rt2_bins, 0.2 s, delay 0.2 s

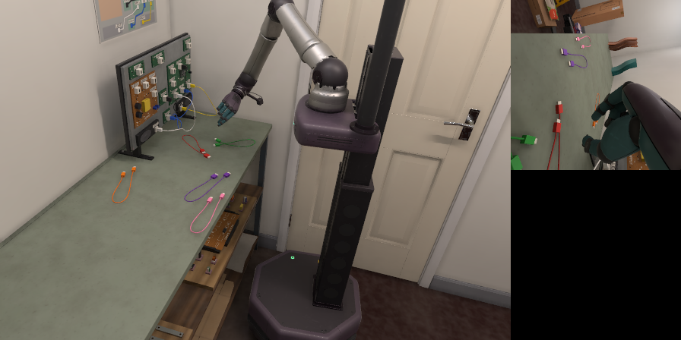R 470 -180 974, 59 28 -76, -22 96 18, 14, tips 15 26 124, 15 67 125, 6 43 74, -10 40 66, -21 39 60. Base. Camera 144 1252 1667, 9 -84 -53, -99 -15 7

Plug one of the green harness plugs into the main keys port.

0 129 126 117 125 126 134 217 128 128 128 128 128 128 128 128 128 128 128 128 128 128 128 128 128 128
